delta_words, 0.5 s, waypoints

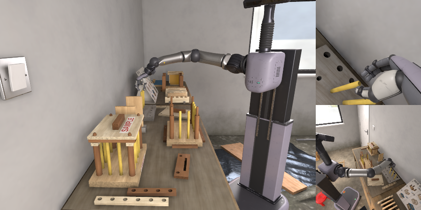R -120 287 1369, 1 100 1, -100 1 5, 20, tips 12 23 105, 20 55 105, 5 55 106, -8 34 55. Base. Camera 483, -1 28 96, 100 2 0

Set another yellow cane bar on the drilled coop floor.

R down 24 tipaway 0t500500500i500500500m500500500r500500500 B500500500
